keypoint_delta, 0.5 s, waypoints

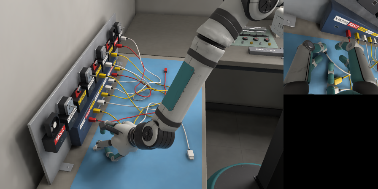R -119 654 638, -63 59 51, 74 25 62, 49, tips 0 -32 147, 30 -10 147, 20 26 146, -19 27 145, -31 -11 146. Camera 688, -1 59 81, 100 1 0

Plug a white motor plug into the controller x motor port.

R489481508489497490512504509t500499500i500500500m500500500r484514506l485498503
